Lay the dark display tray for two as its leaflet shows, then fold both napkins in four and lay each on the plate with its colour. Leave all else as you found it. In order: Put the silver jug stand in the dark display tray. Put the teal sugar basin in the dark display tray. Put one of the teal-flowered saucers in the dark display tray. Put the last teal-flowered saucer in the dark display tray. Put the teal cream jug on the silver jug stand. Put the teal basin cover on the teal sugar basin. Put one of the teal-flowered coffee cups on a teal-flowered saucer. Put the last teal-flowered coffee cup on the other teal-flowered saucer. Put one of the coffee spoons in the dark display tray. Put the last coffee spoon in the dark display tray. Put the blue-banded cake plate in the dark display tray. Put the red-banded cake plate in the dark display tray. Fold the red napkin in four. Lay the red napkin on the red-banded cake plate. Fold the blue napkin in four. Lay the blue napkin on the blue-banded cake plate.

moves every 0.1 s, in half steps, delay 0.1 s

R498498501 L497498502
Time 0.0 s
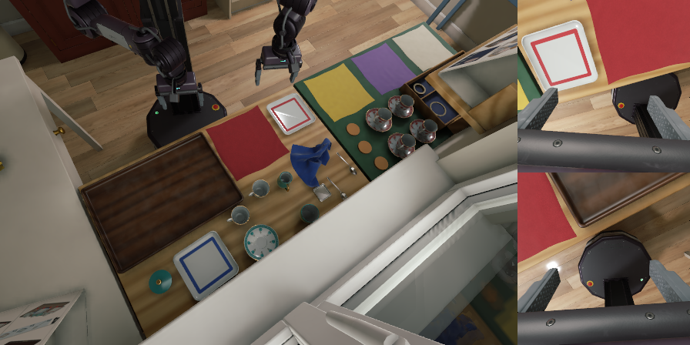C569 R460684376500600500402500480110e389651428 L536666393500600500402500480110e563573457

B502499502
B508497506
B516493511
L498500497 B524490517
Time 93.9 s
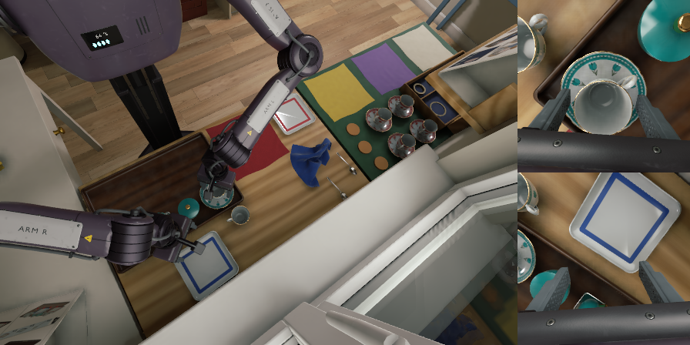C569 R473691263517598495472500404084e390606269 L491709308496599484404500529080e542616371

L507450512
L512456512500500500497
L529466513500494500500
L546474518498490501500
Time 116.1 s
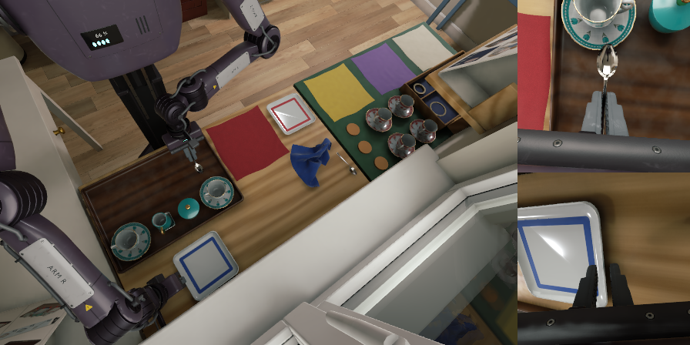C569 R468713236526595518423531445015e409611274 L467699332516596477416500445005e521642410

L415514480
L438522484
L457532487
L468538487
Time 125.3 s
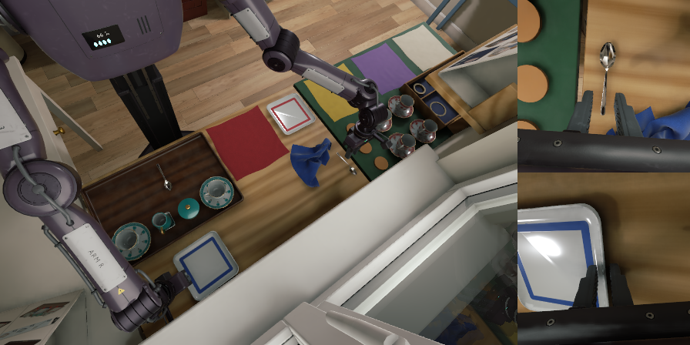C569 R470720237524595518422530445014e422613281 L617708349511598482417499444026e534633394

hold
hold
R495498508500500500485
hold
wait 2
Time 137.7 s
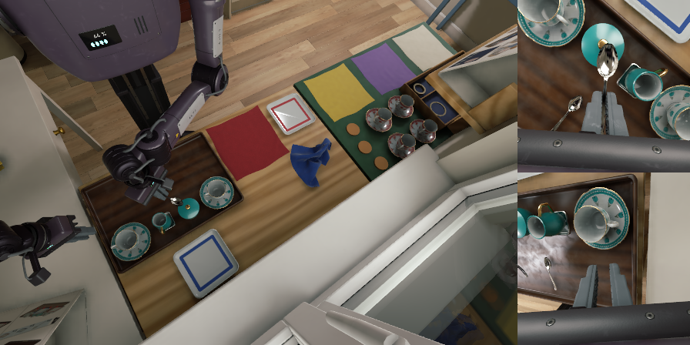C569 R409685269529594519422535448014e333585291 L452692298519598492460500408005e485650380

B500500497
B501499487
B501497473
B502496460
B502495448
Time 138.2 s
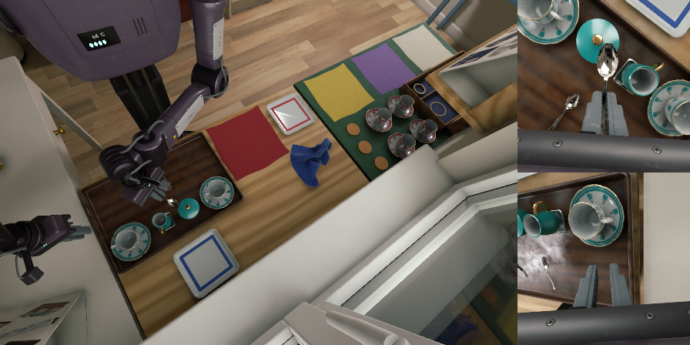C569 R404685269529594518420534452014e329585294 L449692297519598491456500410005e484650377

B502494439
B503493432
B503492428
B503492427
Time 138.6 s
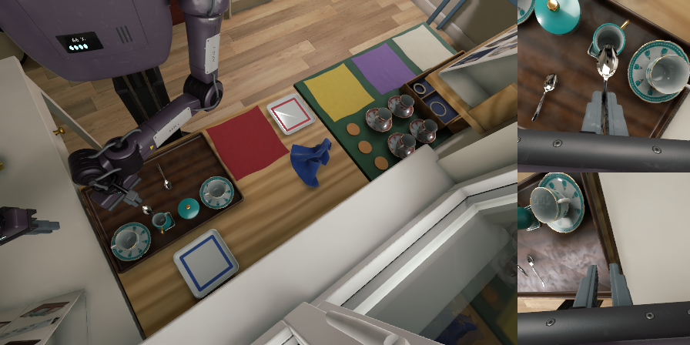C569 R382685273532594512412535467014e313585311 L431691292517598488441500419005e480650365

B503493429
B503494434
B502494441
B502495451
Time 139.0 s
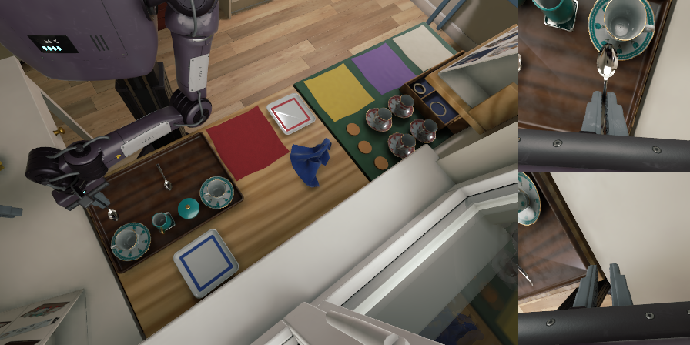C569 R357685282534594505407535486014e298585335 L409692291514598484425500434005e473650352

B501496462
B501497475
B501499489
L503498501
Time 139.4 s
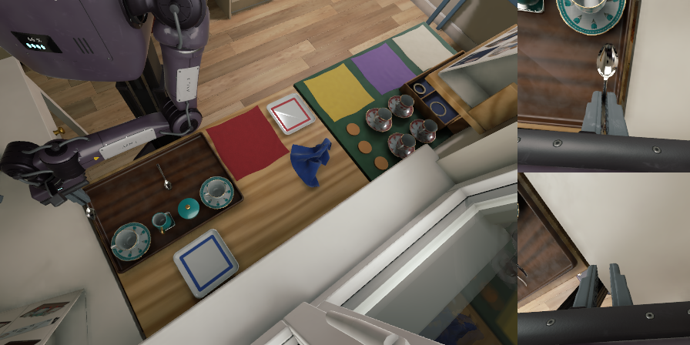C569 R344685290535594501406535498014e291585349 L396692292512598483418500443005e467650345

hold
hold
hold
hold
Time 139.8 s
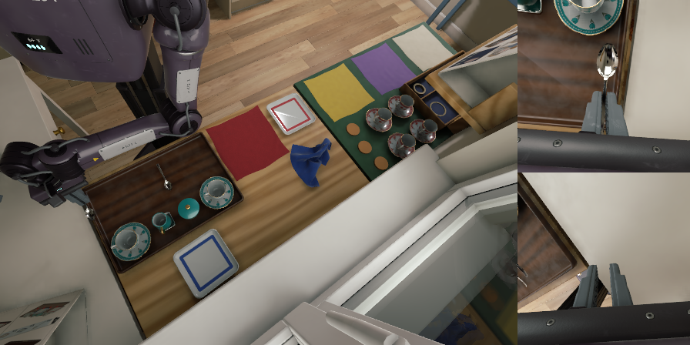C569 R344685290535594501406535498014e291585349 L397691292512598483417500444005e467650345

hold
hold
hold
L502510503
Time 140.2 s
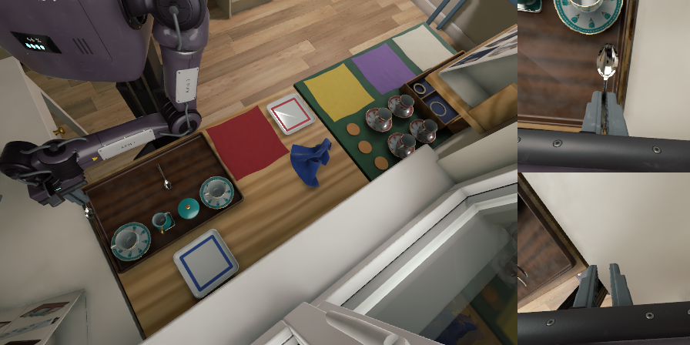C569 R344685290535594501406535498014e291585349 L396691292512598483417500444005e467650345

L502524503
L500538504500502500500
L500550504
L499556503500502500500
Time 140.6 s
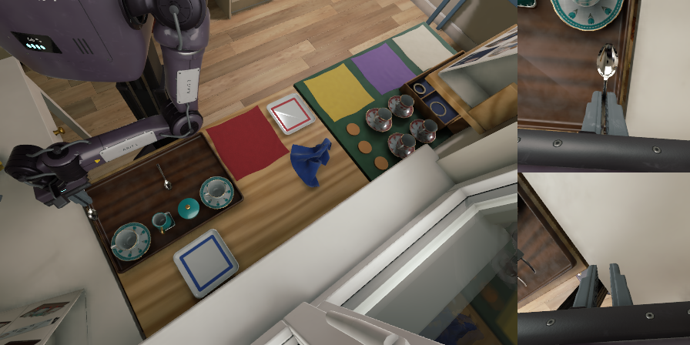C569 R344685290535594501406535498014e291585349 L396698293512598483417500444005e468650344

L499556503
L500554504499502503500
L500552504
L500542504500502500500
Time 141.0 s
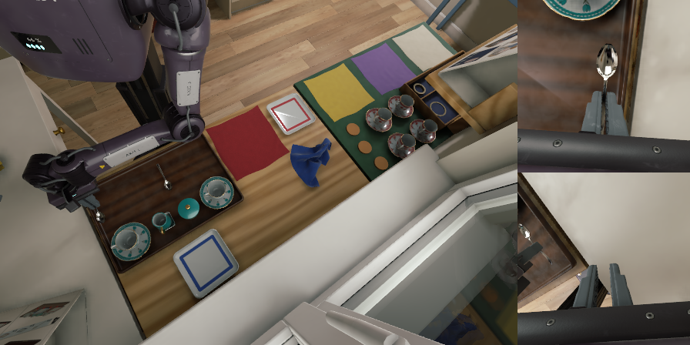C569 R344685290535594501406535498014e291585349 L396711293511598483416500445005e470649341

L500528504500502500500
L501512502
hold
hold
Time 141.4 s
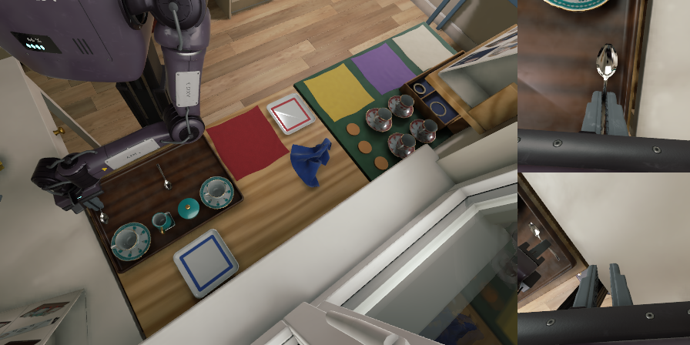C569 R344685290535594501406535498014e291585349 L396716293511598482416500446005e470649339

hold
L502506503
L499512503
L499512503
L501510502
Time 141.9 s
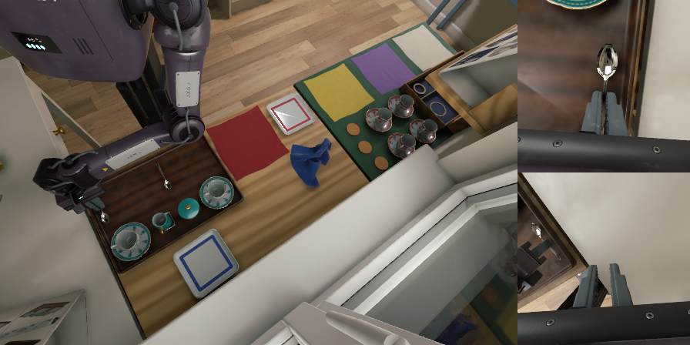C569 R344685290535594501406535498014e291585349 L395718293511598483416500446005e470649339

hold
hold
hold
L501500502500500500510
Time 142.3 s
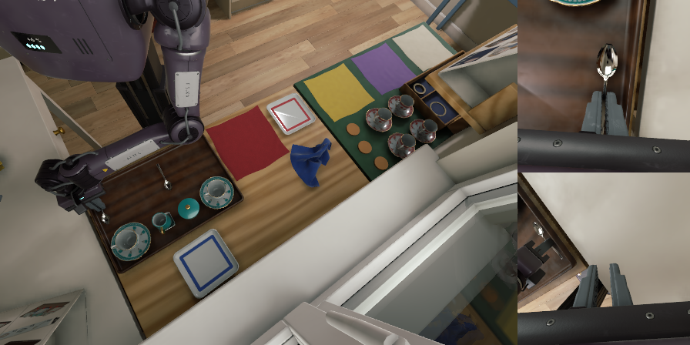C569 R344685290535594501406535498014e291585349 L395719293511598482416500446005e470649338

hold
hold
hold
hold
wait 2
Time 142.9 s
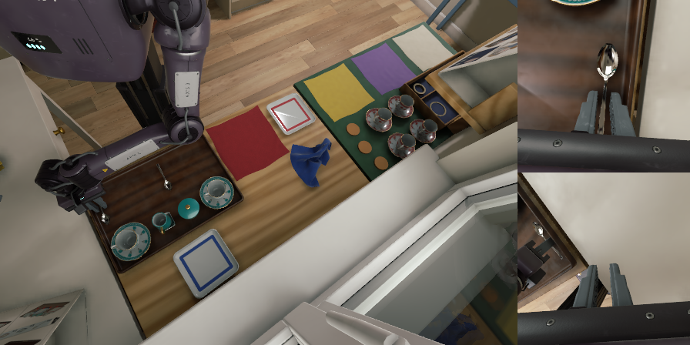C569 R344685290535594501406535498014e291585349 L395719293511598483416500446015e470649338

hold
L502488503
L505474504
L505458504
L505446504
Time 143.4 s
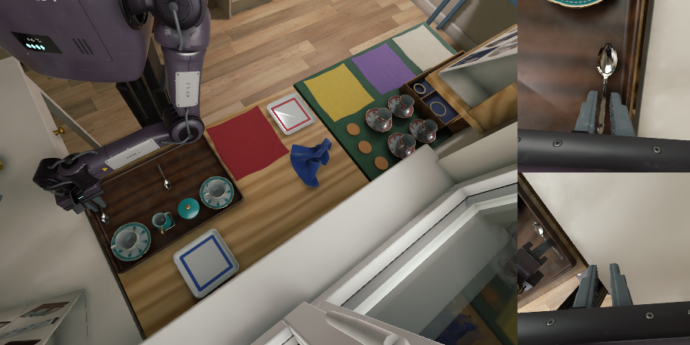C569 R344685290535594501406535498014e291585349 L395717294511598483416500446015e471649339

L505436504
L508432505
L507432503
L506440506
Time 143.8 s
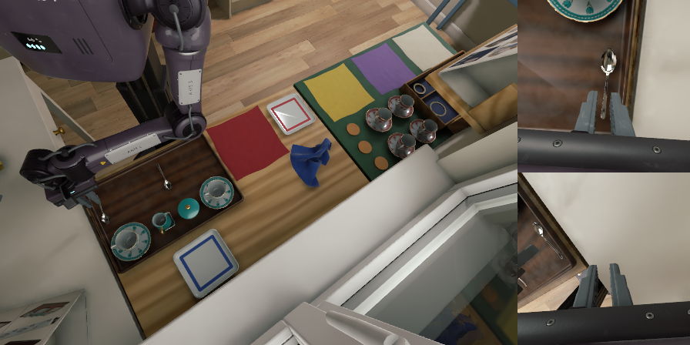C569 R344685290535594501406535498014e291585349 L396703294511598482416500446015e471650343

L505454504
L504472502
L503486501
hold
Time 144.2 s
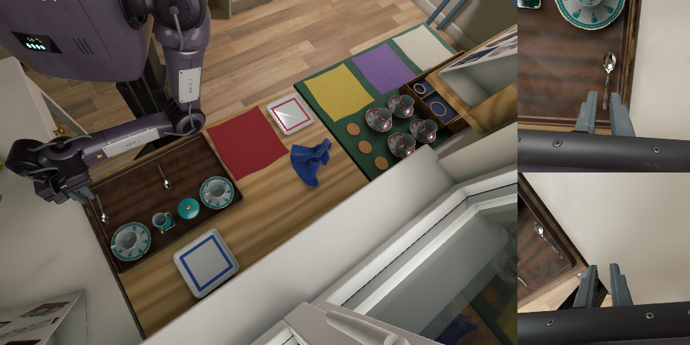C569 R344685290535594501406535498014e291585349 L397693294511598482416500446015e470651345

hold
hold
L499498498498502501500
L497498488493504504500
L493500474488508507500
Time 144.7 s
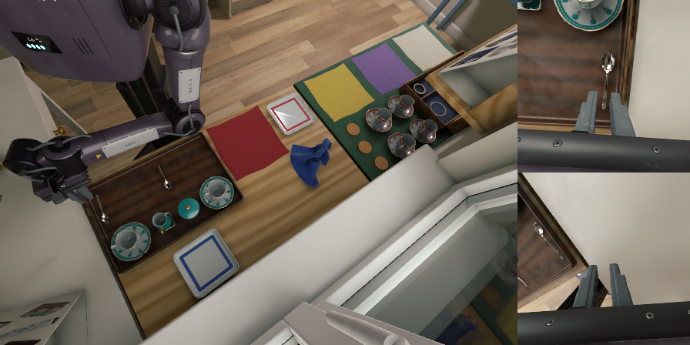C569 R344685290535594501406535498014e291585349 L397693294510598481415499447015e470651345

L488498461483512510500
L483496449479516515500e519488455
L480496444478522518500e527482444
L483498442481526519500e537474435
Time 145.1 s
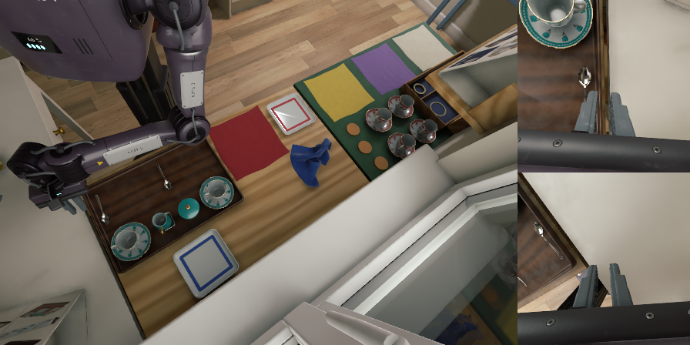C569 R344685290535594501406535498014e291585349 L393693284499595468411484457015e474649338

L489498444483528518500e544466431
L498498447487532517500e549460427
L511500453492532514500e554450427
L527502460500532512500e555442429
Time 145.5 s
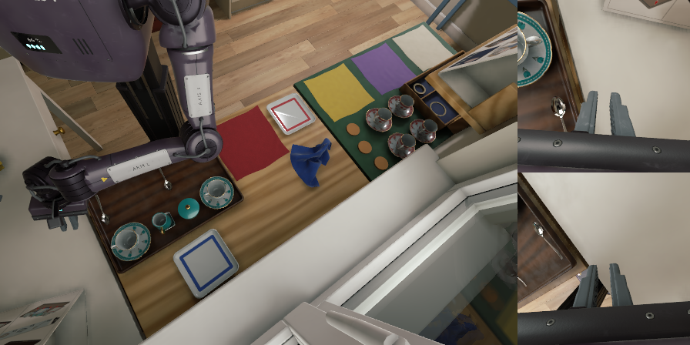C569 R344685290535594501406535498014e291585349 L391693272479589459407469480015e484642323

L543502467507528507500e555434433
L562502471514524503500e553430441
L574498476519518500500e551426450
L585492481522512498500e549426458
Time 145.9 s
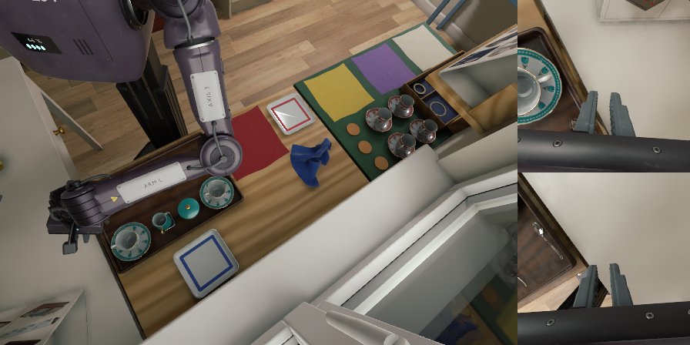C569 R344685290535594501406535498014e291585350 L402693264468590470406466497015e496628309

L590488487523508495500e545428466
L588484491523504495500e538434474
L581480495523498495500e531442481
L571478497520496495500e525452487
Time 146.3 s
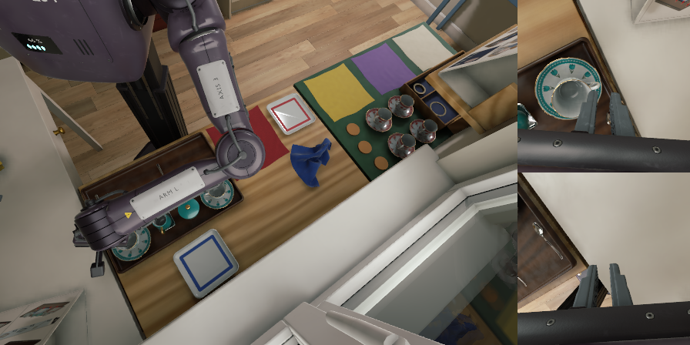C569 R344685290535594501406535498014e291585350 L421691261470594487405469495015e507613302

L556480499516496495500e515464491
L540484501512498497500e510474494
L523492503506498499500e502488496
Le498494497
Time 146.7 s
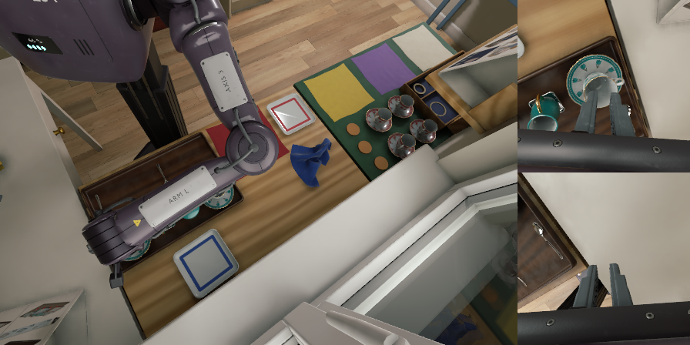C569 R344685290535594501406535498014e291585350 L431687260472596497404472490015e512604300

L501498502500500500500
L501498502
hold
B500500501
B501501509
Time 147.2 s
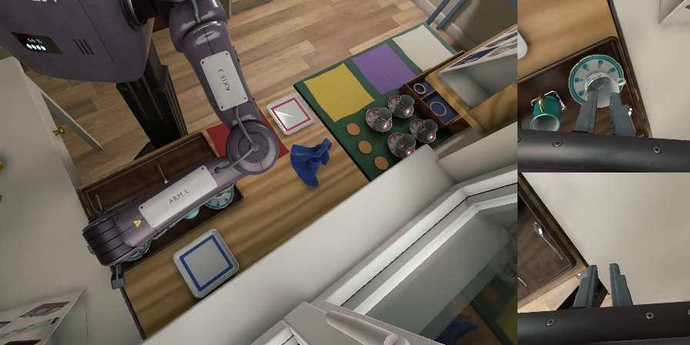C569 R344685290535594501406535498014e291585350 L431687260473596497404472489015e512603300

B502502523
B504503538
B505504551
B506505561
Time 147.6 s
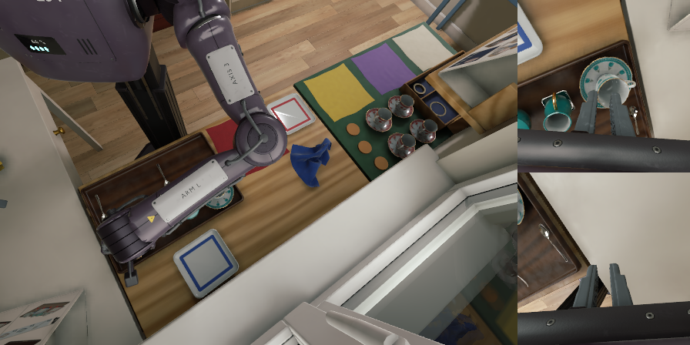C569 R350685285535594503407535492014e294585340 L440687261473596495405473483015e518603305

B507506567
L500498504 B508506571
B507506571
B506505567
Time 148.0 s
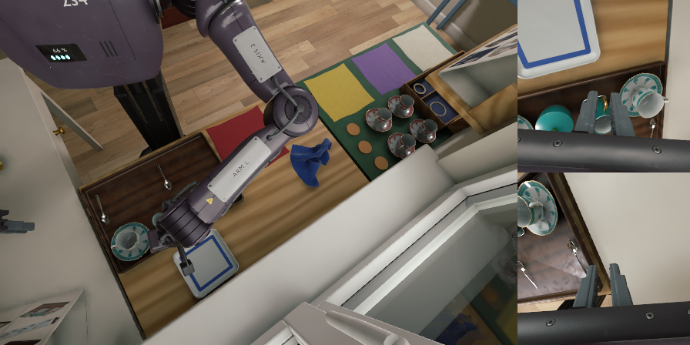C569 R373685270533594510410535474014e307585313 L466687263474596490411472465015e533603323

B506505559
B505504550
B504503537
B502501522
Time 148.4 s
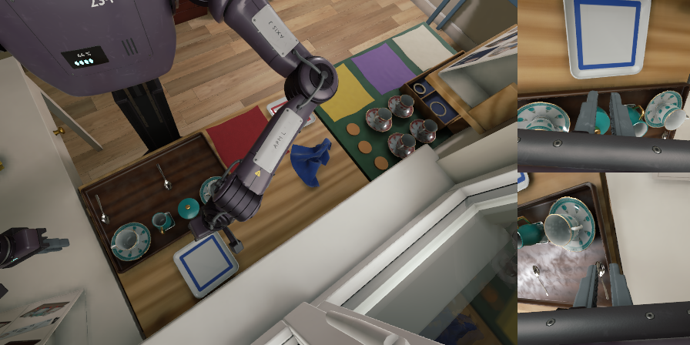C569 R396685260531594516416535457014e323585291 L488687271477596485419472449015e544603342

hold
hold
R509500499 L501500502 B500500500
R523502495500498500500 L504504500
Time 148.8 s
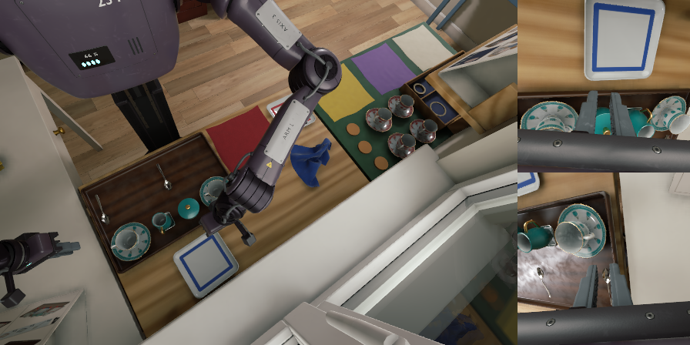C569 R401685259530594517418535454014e327585286 L493687273477596484421472446015e545603346

R544504487499498503500 L511510498
R560506482498498504500 L514514496
R574510478498496501500 L515518493
R580512474498494501500 L516520492500498500500
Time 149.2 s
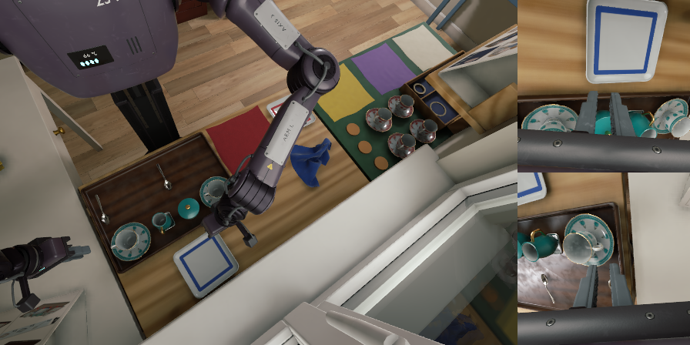C569 R410686256529594517418533453014e332591281 L494689272477596485421473446015e545604346

R585512474498494504500 L517522494
R589510473498496504500 L519524493
R589510473498496504500 L520526490
R587510473497494502500 L521526489498498501500
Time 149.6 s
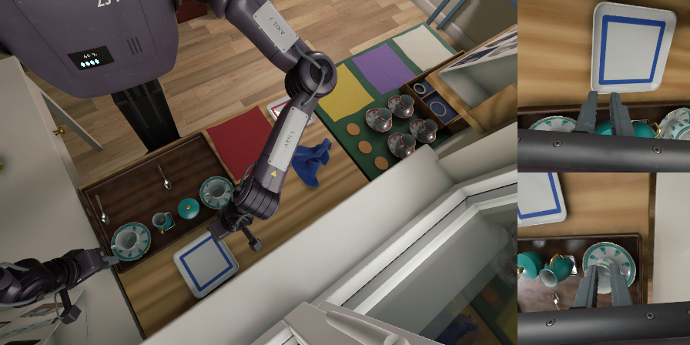C569 R428689249527595517420532449014e347602271 L498694270477596485421473445015e544605346

R587512473497494502500 L520526490
R585512474498496504500 L516524492499498498500
R580514477497496502500 L512522493
R566518481497496502500e584504484 L510522494
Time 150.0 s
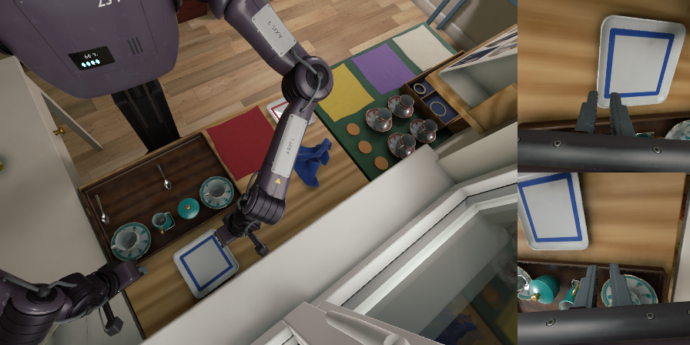C569 R447692243524596517421529446014e367608264 L502700267478596484422472444015e542607345

R548522487 L506520494
R537524491 L501520494
R527530495 L498520497
R524532497 L497520495
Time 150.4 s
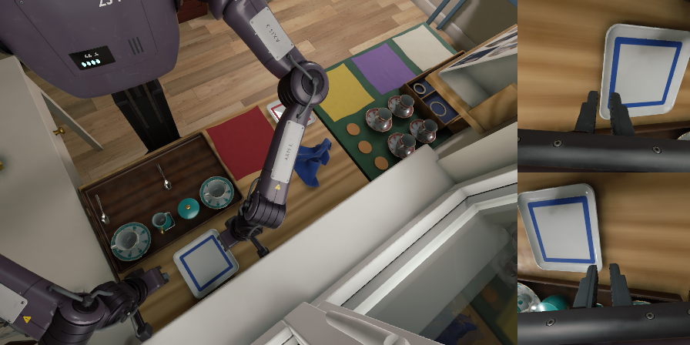C569 R459697239522596516422528444014e381610262 L504705265478596484422473444015e540609343

R521536499 L497522495
R519540500 L497522495
R518540498 L498518497
R518538498 L495516496
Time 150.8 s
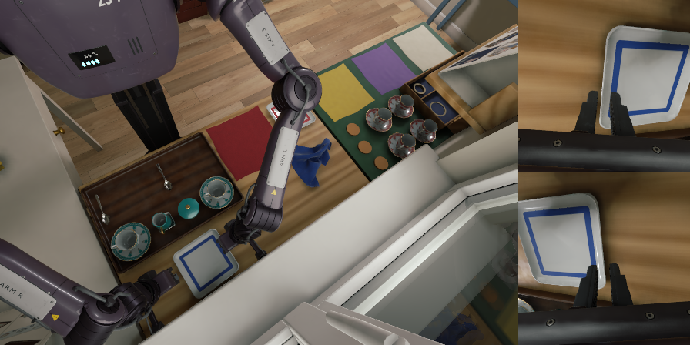C569 R464706238523596516422528444014e389613264 L503710264478596484422473444015e536611341

R514532501 L497512499
R509524504 L498508501
R504510502 L498502501
hold
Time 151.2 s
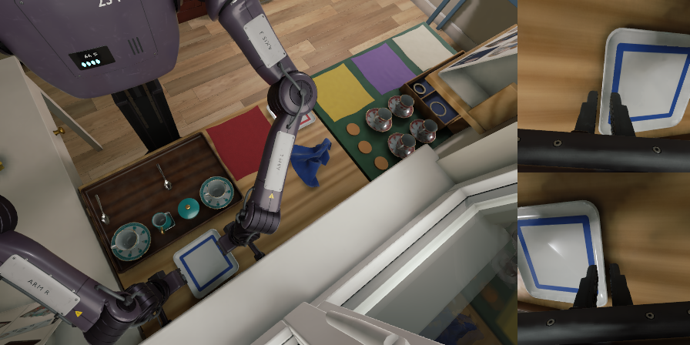C569 R468713238523596516422528444014e397615266 L503713263478596484422473444015e534613340

hold
R499498503
hold
R500502504 L500502500
R503510505 L498510501
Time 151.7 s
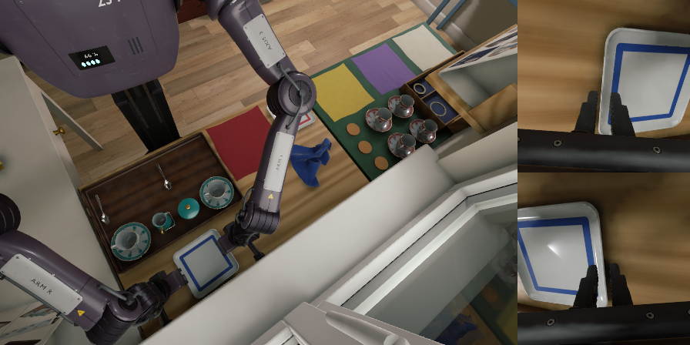C569 R468714238523596516422528444014e397615266 L503714263478596484422473444015e534613339

R504516507 L496518500
R504520507 L494520499
R506520506 L494520499
R504518507 L496520500
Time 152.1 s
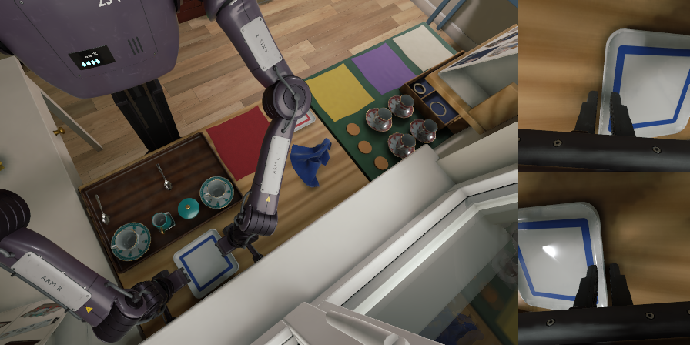C569 R469718238523596516422528444014e400617267 L502718262478596484422473444015e532614338

R502512508 L497514499
R500506504
hold
hold
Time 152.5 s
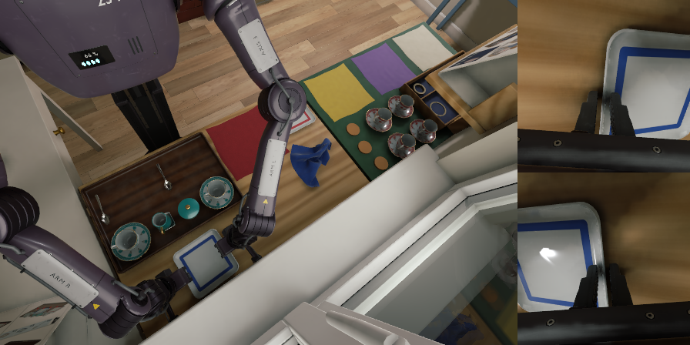C569 R470720239523596516422528444014e403618268 L502720262478596484422473444015e529616337

R499498503500500500486 L499500503500500500485
hold
hold
hold
hold
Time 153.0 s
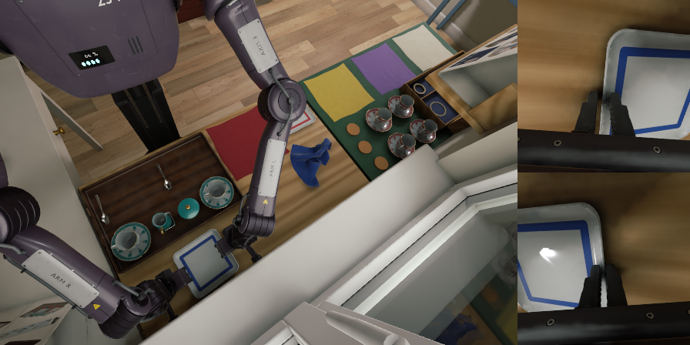C569 R470720239523596516422528444005e403618268 L502720262478596484422473444015e529616337

hold
hold
hold
hold
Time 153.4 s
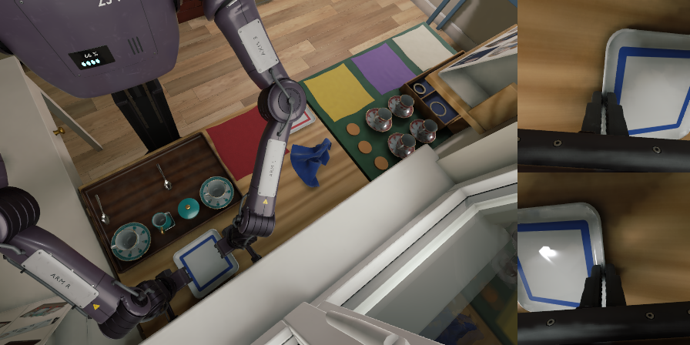C569 R470720239523596517422528444004e403618268 L502720261478596484422473444005e529616337

hold
hold
hold
hold
hold
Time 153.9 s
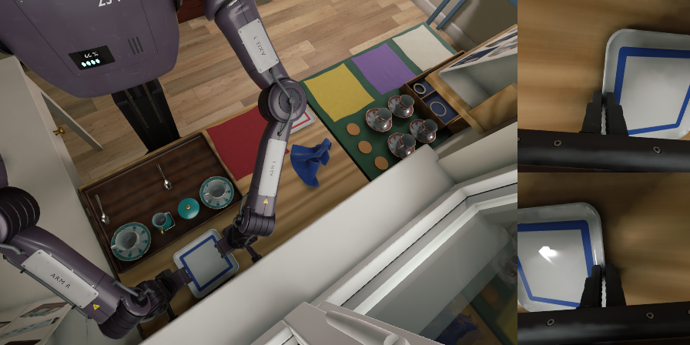C569 R470720239523596517422528444004e403618268 L502720261477596483422472444004e530616337

R498500504
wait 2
R496494505 L500494504
R497488507 L499488506e503490493
R496480505 L499480506
R496478505 L498478504
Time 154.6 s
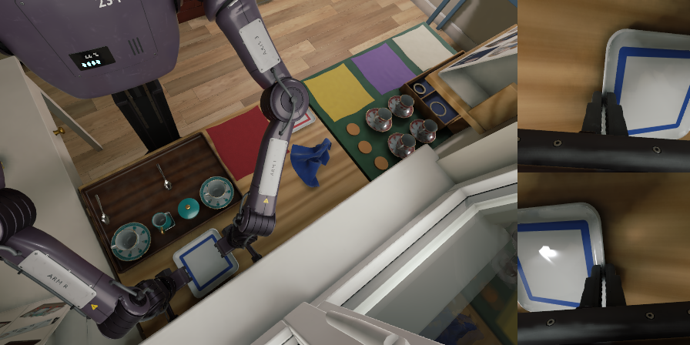C569 R470719239523596516422528444004e401618268 L502719262477596484422472444004e531615337

R496480505 L499480506
R496484505 L500484504
R498490504 L499490503
hold
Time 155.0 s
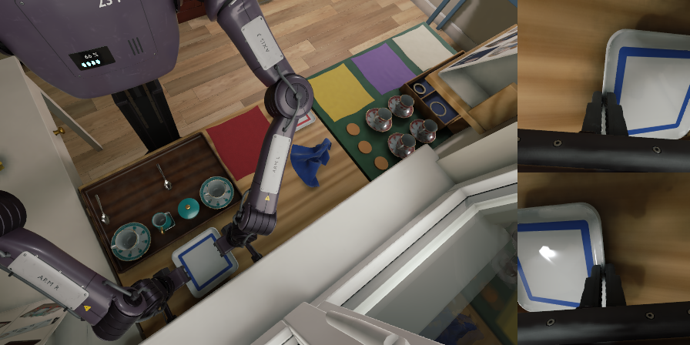C569 R470716240523596516422528444004e398617267 L501715262477596483422472444004e533614338

hold
R496490505 L499490506
R494484509 L495484508
R488476512 L493476511
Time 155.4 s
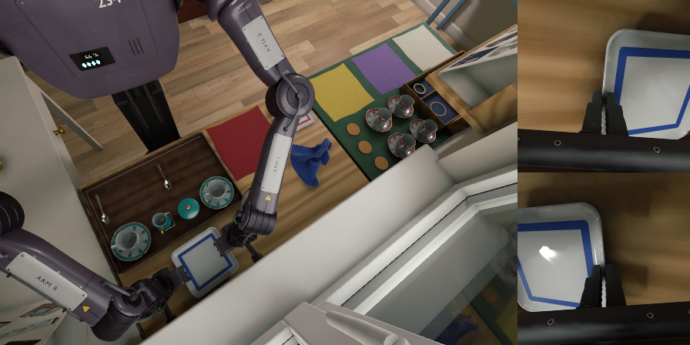C569 R469715240523596516422528444004e397617267 L501714262477596484422472444004e533613339

R488470515 L490470513
R484462517e477484489 L489462516
R483456518 L485456518
R481454519 L485454518
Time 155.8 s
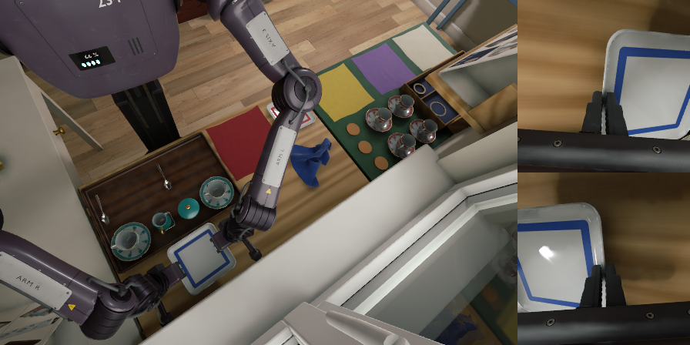C569 R467708243523596516422528444004e391615265 L499708265478596483422472444004e537611341

R482454520 L484456519
R480458521 L484458519
R479462523 L480462521e511484503
R474470526 L475470525
